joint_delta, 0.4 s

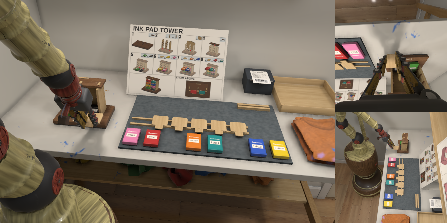R joints -24 -28 29 139 -11 13 14, 366 137 79, 42 14 -89, -33 94 -1, 27. Torso joints 70. Base. Camera -203 -417 662, 74 34 -58, 43 -90 3

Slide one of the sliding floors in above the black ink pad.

R444509546448418506633490 B500500500
